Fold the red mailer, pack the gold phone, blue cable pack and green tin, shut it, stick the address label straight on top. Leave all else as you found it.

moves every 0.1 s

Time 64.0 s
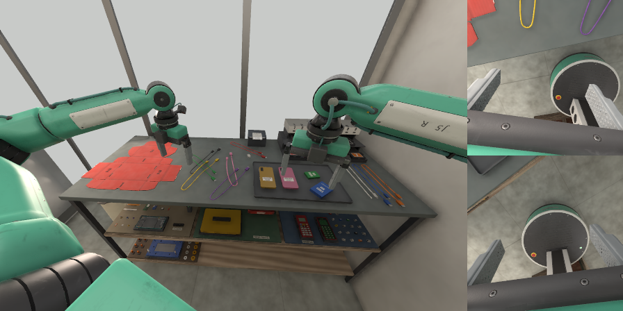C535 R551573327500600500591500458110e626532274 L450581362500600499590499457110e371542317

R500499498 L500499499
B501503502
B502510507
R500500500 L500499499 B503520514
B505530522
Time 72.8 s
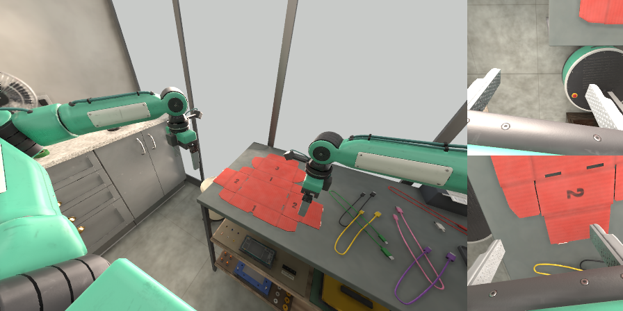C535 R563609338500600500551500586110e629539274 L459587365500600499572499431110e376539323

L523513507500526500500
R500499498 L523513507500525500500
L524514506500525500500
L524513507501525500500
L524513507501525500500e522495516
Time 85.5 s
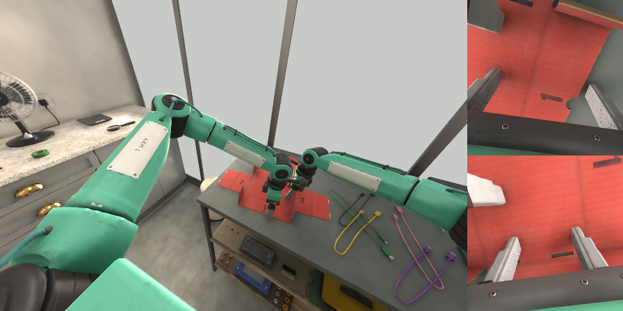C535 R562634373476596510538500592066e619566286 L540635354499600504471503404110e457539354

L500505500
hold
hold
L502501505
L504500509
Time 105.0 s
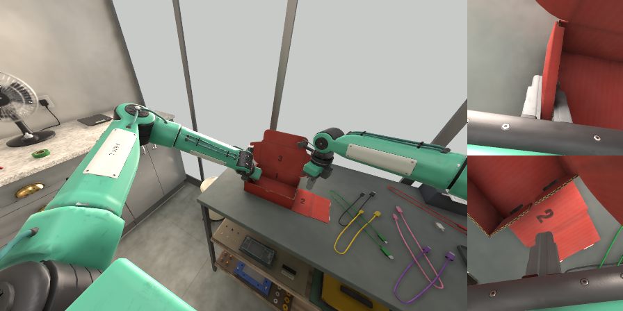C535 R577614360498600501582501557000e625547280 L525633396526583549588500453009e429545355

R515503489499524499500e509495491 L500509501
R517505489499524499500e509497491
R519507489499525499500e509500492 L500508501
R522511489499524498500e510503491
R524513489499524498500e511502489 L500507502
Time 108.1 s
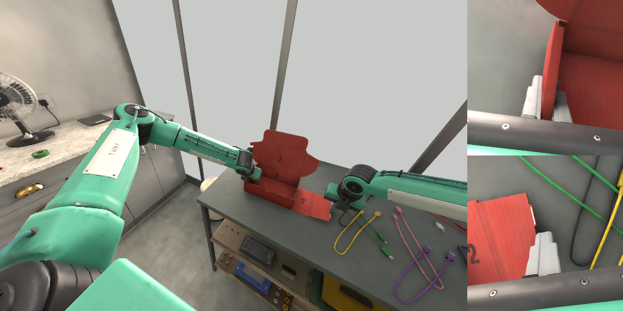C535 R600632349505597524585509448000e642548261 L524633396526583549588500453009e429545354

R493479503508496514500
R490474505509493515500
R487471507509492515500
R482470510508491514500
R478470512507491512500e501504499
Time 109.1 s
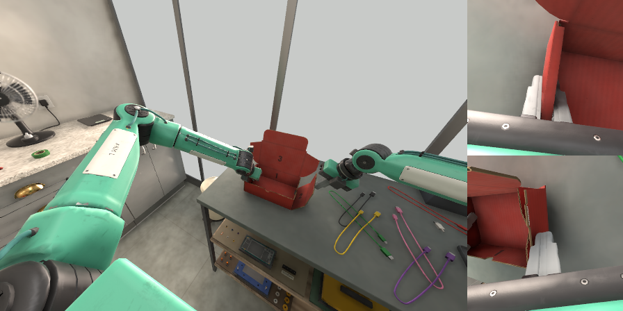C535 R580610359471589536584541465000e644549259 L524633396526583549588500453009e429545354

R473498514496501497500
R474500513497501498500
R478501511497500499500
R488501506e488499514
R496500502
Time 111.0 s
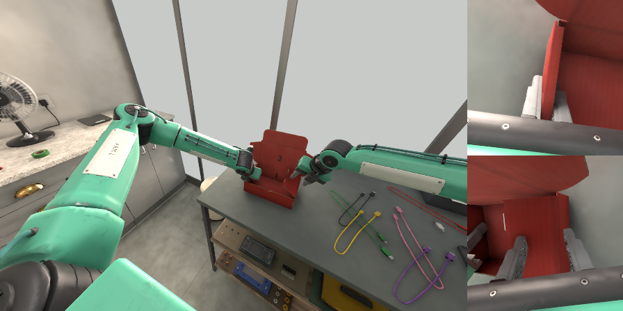C535 R567614369482588544588534467051e632545273 L524633396526583549588500453009e429545354

R495515502508500496500e497503504
R494514502506500495497e494500506
R498513504504502492500
R503512505503504488493
R506510506503506485500
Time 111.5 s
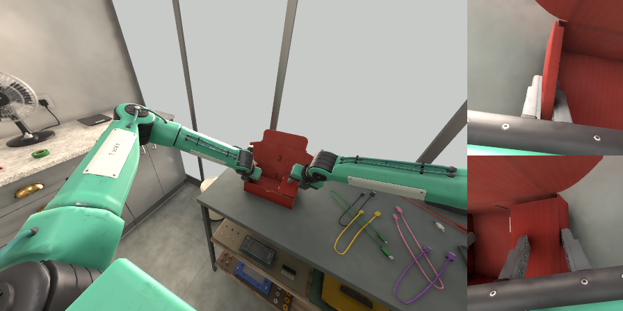C535 R567620372497585553591524467041e628545276 L524633396525583549589500454009e429545354

R505511506502508483505
R502518504500510482500
R498523500499511482500e463501528
R499523500499507488497e472505521
R502517501499503495488
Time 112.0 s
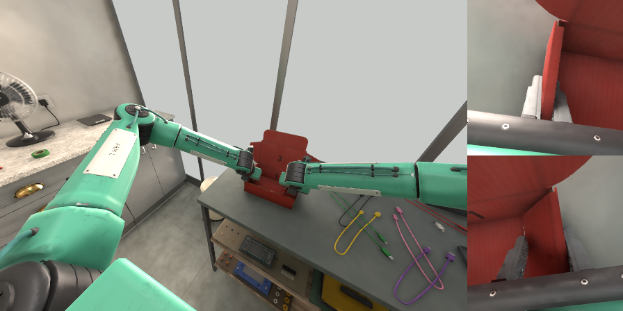C535 R568630373527582551588500453038e614544287 L524634396525583549589500454009e430545354

R505512499
R504507498500500501487
R505503498
R504502497499499500490
R505501497499500500490
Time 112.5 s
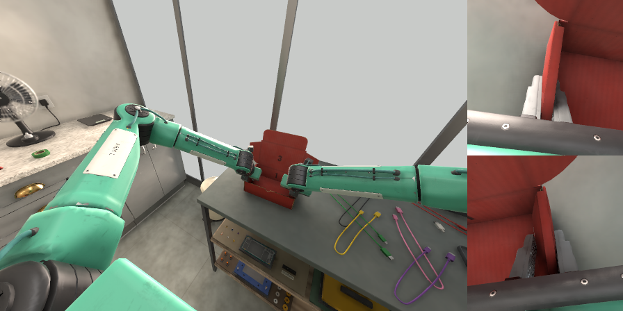C535 R570631373526582551588501453023e615545287 L524633396525583549589500454009e429545354

R506501496499500499490
R506501497499500499490
R505502497499500499490
R504502498498500499492
R503503499498500499493
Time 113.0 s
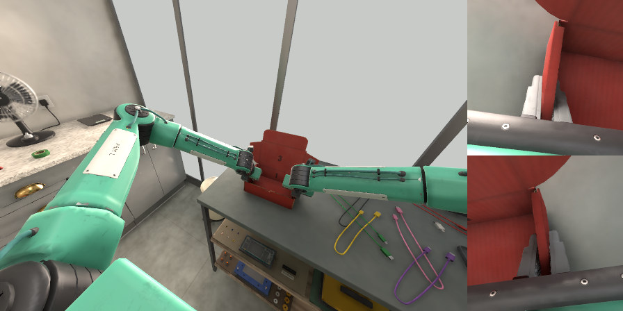C535 R571631372526582551588501453009e617545286 L524633396525583549589500454009e429545354

R502502499499500499494
R501502499499500500495
hold
R501502499500500500500
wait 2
R501506499500500500507
R501509499
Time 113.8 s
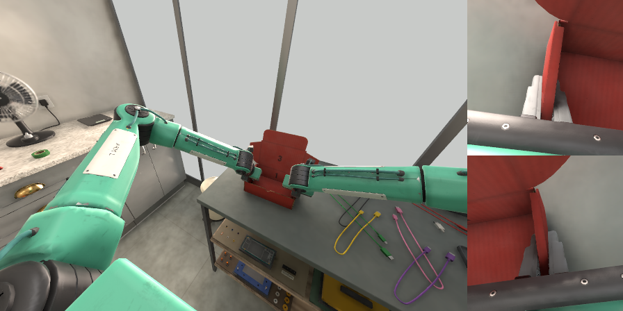C535 R571631372527582551588500453009e617545286 L524633396526583549589500454009e429546354

R500513499
R500515499499500500507
R501517499
R501515500e497507503
R501515500
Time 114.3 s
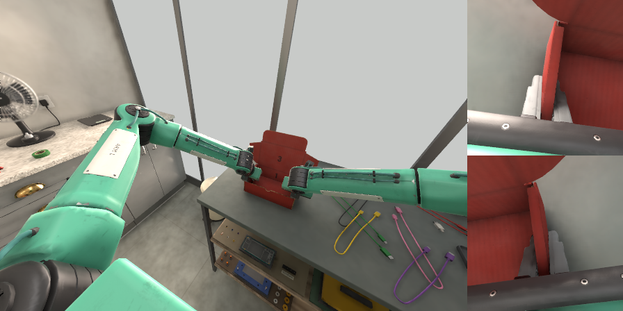C534 R571634372527583550588500453010e616547287 L525633396525583549589500454009e430546355

R501516500
hold
hold
hold
hold
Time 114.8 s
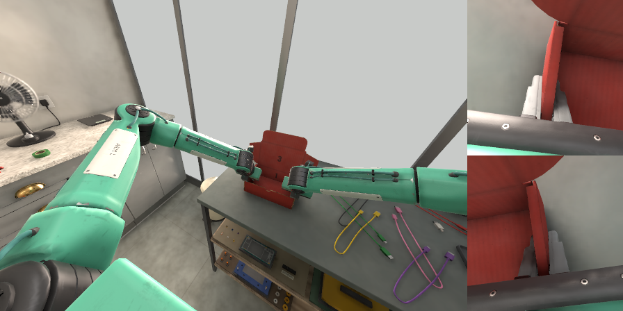C534 R571634372526583549588500453010e616547288 L525633397525583549589500454009e430546355

R503507498502498499500 L503501493503498498500
R505502495502497499500 L505500486503497498500
R509500490503495499500 L507499479502496498500
R511500486503495500500 L507499477502496498500
R507501490502496500500 L505500484
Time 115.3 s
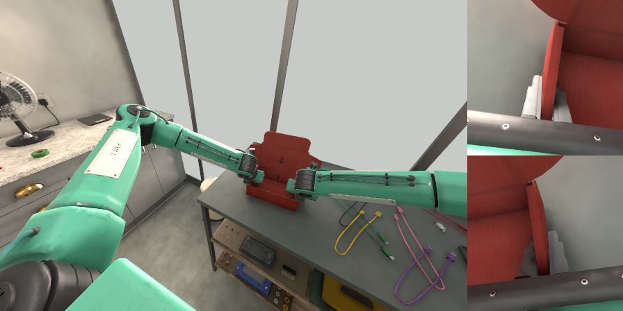C535 R574633368523583551591500458010e621545282 L526633389523583552591501459009e431546354

R503501496 L502500493501499499500e504501501
Le503498500
hold
hold
R501500499501500499521 L501499498501501499521
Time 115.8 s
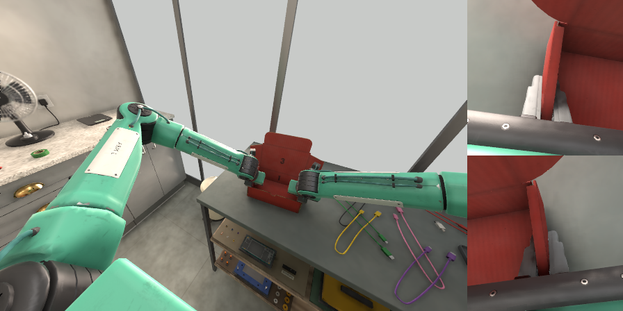C535 R574633367523583552591500460010e622545282 L526632388522582552592500460009e432545354

hold
R501499499 L500498499
R500495499501500500500e500498500 L499495499500500500500
R498479496497500502500e501486496 L498476495496500502500
R497462492493499504500e503475491 L497456492492500504500
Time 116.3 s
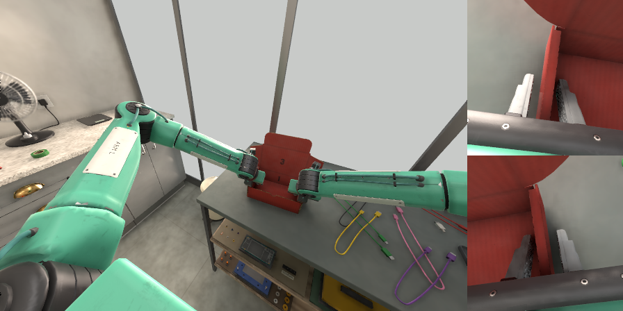C535 R574630366522584550591500459031e622542281 L526629387522584550591500460030e430542353

R499453487491499505500 L493448492490501506500
R504455483490500505540 L491452495490503506510
R518468475491501504540 L492467499493510506500
R534482467492501504540e528491468 L493479502496516505500
R544493462494501503538e534497461 L493486503498518505500
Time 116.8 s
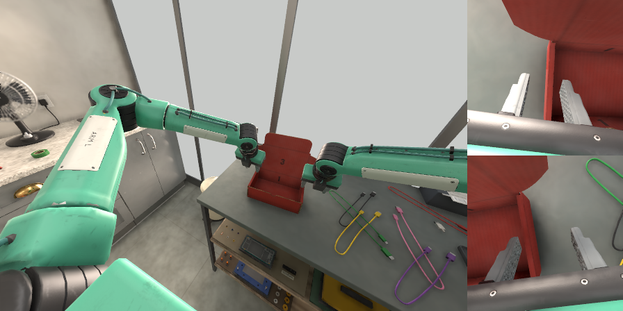C535 R581612356516592536591500459072e631531269 L522609385519592535585502447040e424532349

R546498460495502503500e533500459 L493486502499518505500
R546500460495502502500e531503458 L492486503499519505500
R546501460495502502500e529505457 L491487505499519504500
R546501460495502502500e527507455 L489488506498519504500
R547501461495502502500e524508455 L489488505498519505500
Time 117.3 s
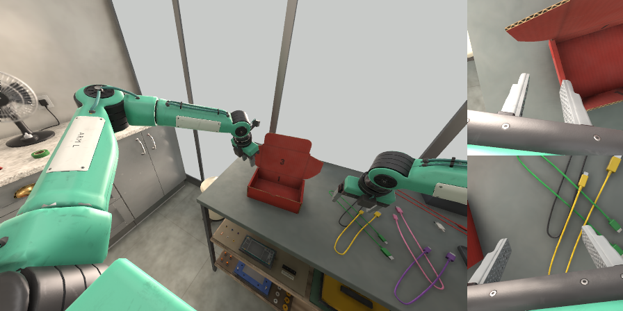C535 R605612336512595528590501457092e647532246 L517602388522594525562506422040e418532348

R546501461495502503500e521509454 L490487505499519505500
R546501460495502503500e517509456 L489487505499518505500
R546500460494502502500e515510455 L488488505498518505500
R546500460494502502500e512511457 L489487505498519505500
R545501460495502502500e510512457 L489487505498519505500
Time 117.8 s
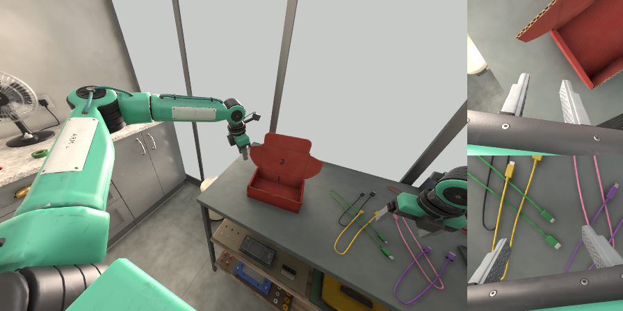C535 R629612316508598518589501454092e657537221 L512595391521597514531507405040e415532347

R546500461495502502500e508512457 L489487505499519504500
R545500461495502502500e505513461 L489487505499519504500
R545500460495502502500e503513463 L488488506498519505500
R545500460495502502500e502516466 L488488506498519505500
R545500461495502502500e501519469 L488487505499518505500
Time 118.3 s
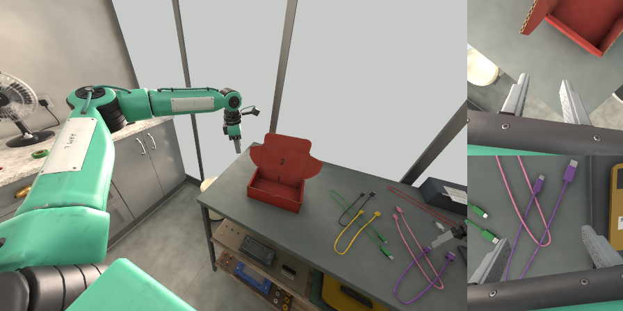C535 R654613296504599510587501451092e659545198 L506589394517599504496505400040e415532347

R545500460495502502500 L488487505499518505500
R545500460495502502500 L488487506498519505500
R545499461494502502500 L487487506498519505500
R541500464495502502500 L488488505499517504500
R526499477497501501500 L492492503499511502500
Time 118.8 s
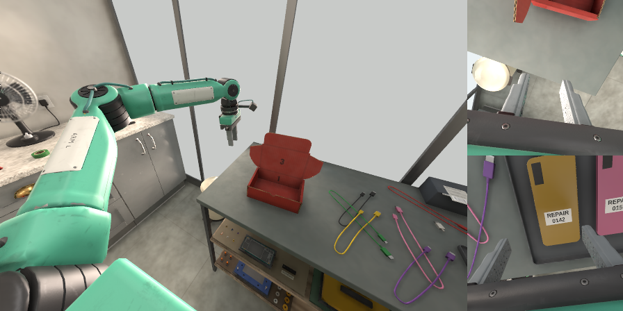C535 R677613276500600501585501448092e659553184 L500582397509600497463501407040e417531348

R509499490
hold
hold
hold
hold
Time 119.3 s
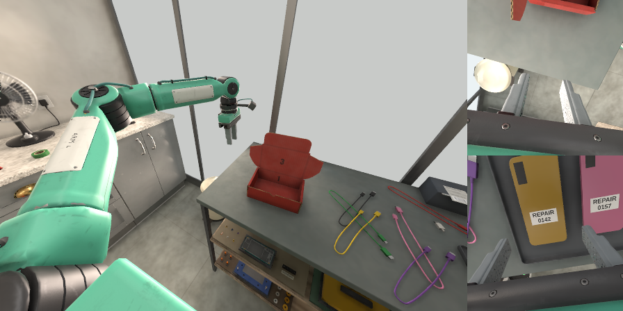C535 R680613274500600500585500448092e658553183 L499582398508600496460500408040e417532348

R499498500 L498499499
R498498500 L498498499
hold
hold
hold
R503513506 L499500499
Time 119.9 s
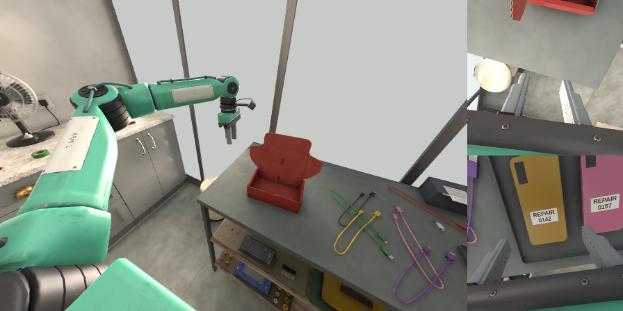C535 R680613274500600500585500448092e658553183 L499581397508600496460500408040e417531348

R507528513
R507535514e504496524
R505532510
R503528505
R500525501 L498498498
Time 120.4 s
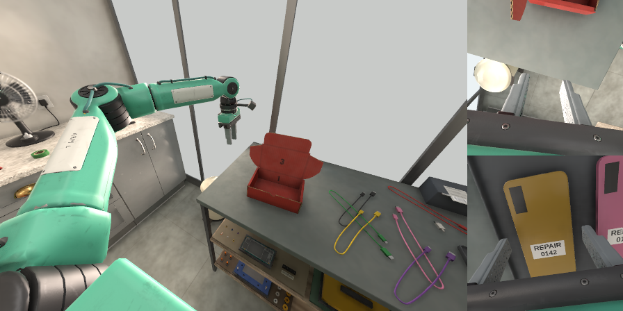C535 R683630280500600500585500448092e660553191 L499582397508600496460500408040e417532348

R499514500
R499504499
hold
R499498499500500500496
hold
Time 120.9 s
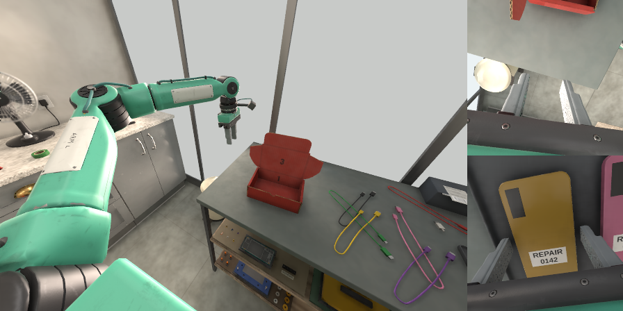C535 R683633280500600500585500448088e660554192 L499581397508600496460500408040e417531348

R499498500500500500496
hold
R499499499500500500496
R499499499
R499499499500500500496
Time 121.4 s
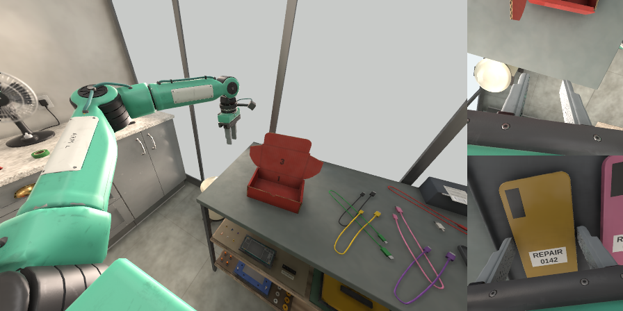C535 R683633280499600500585500448075e660554192 L499581397508600496460500408040e417531348

hold
R499499500500500500496
hold
R499498500500500500496
R499498499
R499498499500500499496
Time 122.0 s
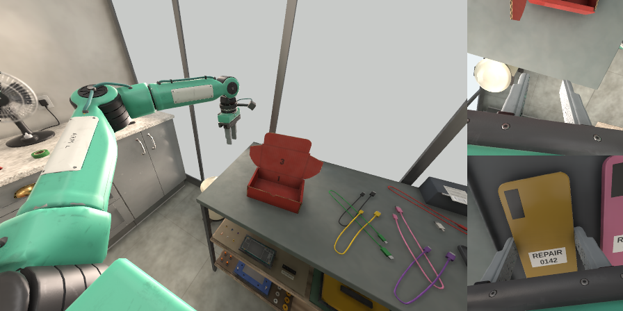C535 R683633280499600500585501448071e660554193 L499581397508600496460500408040e417531348

hold
hold
hold
R499478500
R498457501
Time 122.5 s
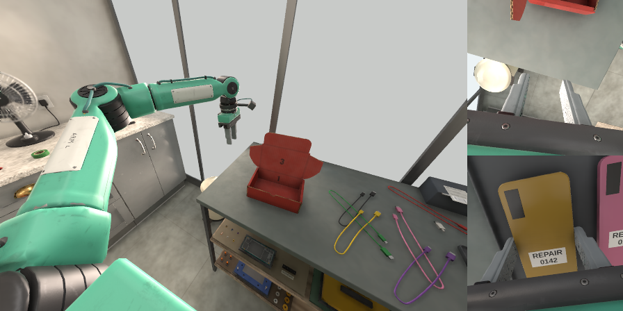C535 R683627280500600500585500448071e660554192 L499582397508600496460500408040e417531347

R492447506500499500500
R482452512500495500500
R466467523500488500500
R453482533500481500500
R445492538500478500500e501487535
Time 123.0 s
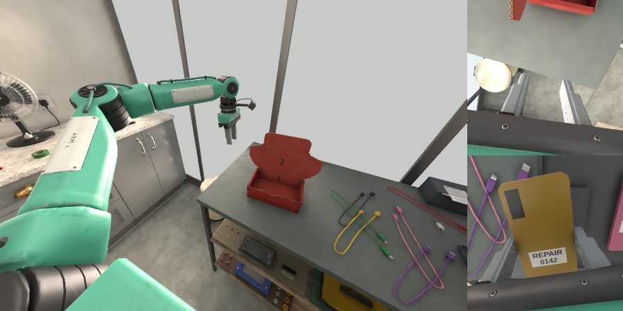C535 R668610291500600500594500466071e660549196 L499581397508600496460500408040e417532348

R443495538500478501500e499484539
R442495538500478501500e498486542
R443496538500478500500e496488546
R443496538501478500500e494490547
R443496538501478501500e491491549
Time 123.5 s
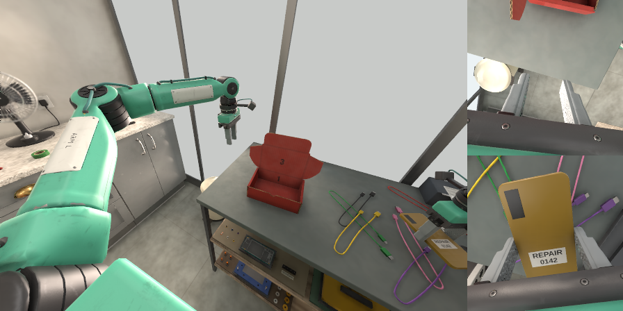C535 R638609310500600500600500506071e658542217 L499582397508600496460500408040e417531347

R443495538500479501500e487490553
R442496538500479500500e484491554
R443496538501479500500e481494554
R443496537501478500500e478496554
R443496537500478500500e474497554
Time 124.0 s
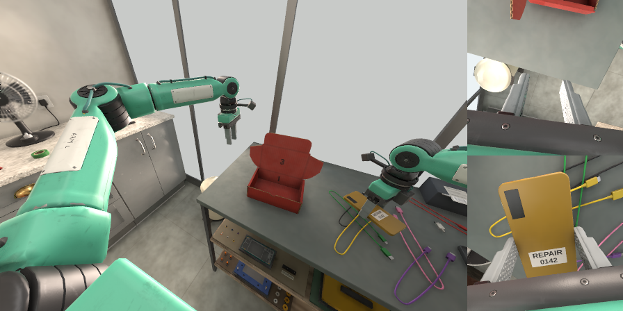C535 R608608330500600500590500544071e649538244 L499582397508600496460500408040e417532347

R444497537500479500500e471499553
R444496538501479501500e467500552
R444496537501478501500e464502550
R444496537500478500500e460504549
R445496536500479500500e457505547
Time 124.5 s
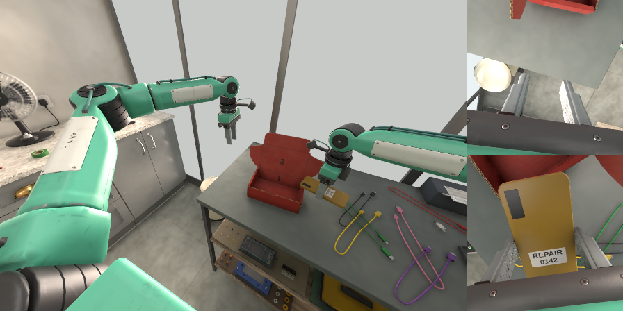C535 R578606350500600499566501575071e631537271 L499582397508600496460500408040e417531347

R447499535501481500500e457507542
R450502533501483500500e456509538
R456505530501487500500e458514534
R461508527501490500500e461514528
R465510525501492500500e461514525
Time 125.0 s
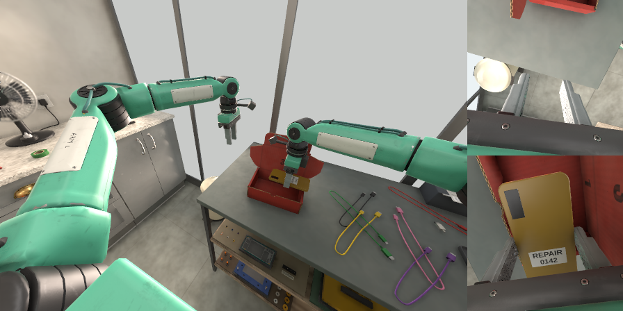C535 R554610366500600499544500590071e609542289 L499582397508600496460500408040e417532347

R467509523501493500500e462515522
R480505514e475509513
R494501504
hold
R502498497500500501500
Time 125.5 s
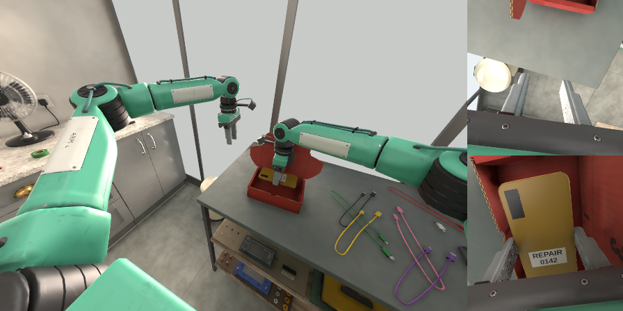C535 R547612371500600500540500592071e599545295 L499582397508600496460500408040e417531347

hold
hold
hold
hold
R502499498
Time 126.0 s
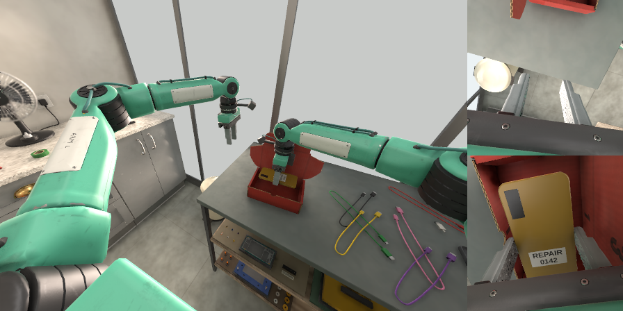C535 R547612371499600500540500592071e599545295 L499582397508600496460500408040e418531347

hold
R502498498
R501498498
hold
hold
R501517498500500500490
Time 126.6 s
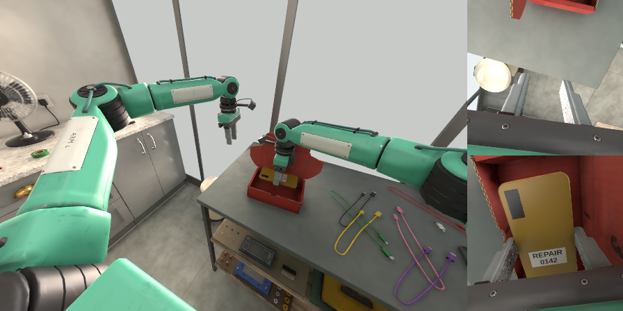C535 R547612371499600500540500592071e600545294 L499582397508600496460500408040e417531347

R500535498
R500545498e496524505
R501542499
R500533498
R500523498501500500511
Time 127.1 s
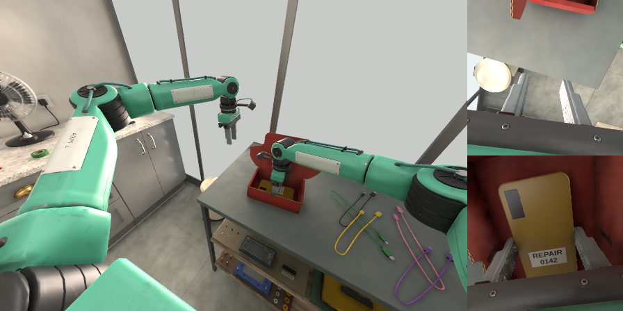C535 R547632371499600499540501592071e599556296 L499582397508600496460500408040e417531347

R500511498
hold
hold
hold
hold
R500476499
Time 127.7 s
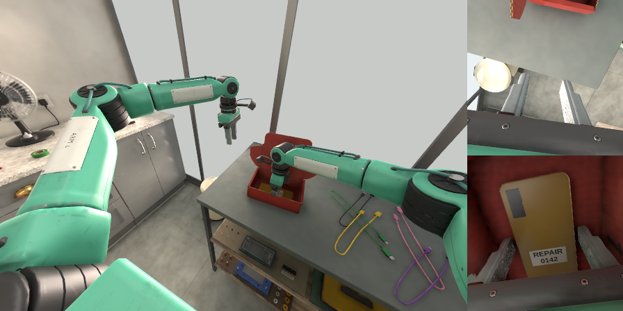C535 R547635371500600500540500592082e599558296 L499582397508600496460500408040e418531347

R500453499e500476498
R501441498e500468497
R505445494
R521456483500498500500
R538469471499497500500
